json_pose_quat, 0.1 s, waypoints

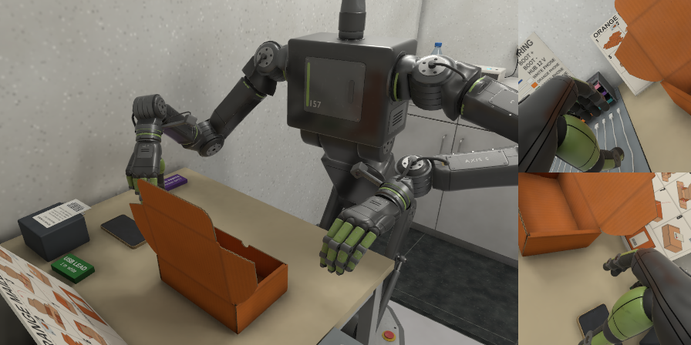R 478 -257 915, 1 1 -100, 79 61 1, 96, tips 15 -10 124, 24 104 125, 7 104 126, -10 40 67, -21 39 60. L 459 224 941, 52 -10 -85, -83 16 -53, 52, tips 15 -14 124, 21 -80 125, 4 -81 125, -12 -81 122, -27 -83 109. Base. Camera 985 472 1402, -70 -56 -44, -62 79 -2
{"right": {"position": [0.478, -0.257, 0.915], "rotation": [0.000, -0.443, -0.897, -0.006], "gripper": 0.096, "thumb": [0.015, -0.010, 0.124], "index": [0.024, 0.104, 0.125], "middle": [0.007, 0.104, 0.126], "ring": [-0.010, 0.040, 0.067], "little": [-0.021, 0.039, 0.060]}, "left": {"position": [0.459, 0.224, 0.941], "rotation": [0.177, -0.614, 0.740, -0.213], "gripper": 0.052, "thumb": [0.015, -0.014, 0.124], "index": [0.021, -0.080, 0.125], "middle": [0.004, -0.081, 0.125], "ring": [-0.012, -0.081, 0.122], "little": [-0.027, -0.083, 0.109]}, "base": [0.000, 0.000, 0.000]}

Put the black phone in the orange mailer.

{"right": {"position": [0.496, -0.291, 0.913], "rotation": [-0.004, -0.552, -0.834, -0.005], "index": [0.024, 0.103, 0.125], "middle": [0.007, 0.104, 0.125], "ring": [-0.010, 0.040, 0.066]}, "left": {"rotation": [0.174, -0.612, 0.741, -0.216]}}
